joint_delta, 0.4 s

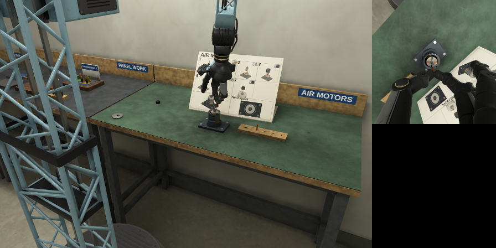R joints 48 68 17 110 -68 8 -24, 544 -277 139, 9 10 -99, 64 76 14, 0, tips 0 -11 175, 30 95 177, 0 9 178, -30 94 176. Torso joints 917. Camera -506 -778 625, 75 47 -47, 53 -85 -2

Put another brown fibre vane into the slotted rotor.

R490506491494502497508500t500514493i500500500m500478489r500500500
